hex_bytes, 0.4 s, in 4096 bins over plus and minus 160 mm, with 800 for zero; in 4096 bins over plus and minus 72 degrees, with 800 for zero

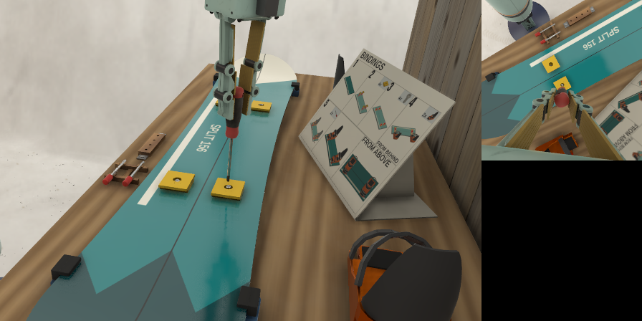R 9 283 789, -4 100 1, 73 2 69, 32. Base. Camera 483, 3 46 89, 100 -7 0

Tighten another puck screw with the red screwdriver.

7F181288A80080080EDDB800800800
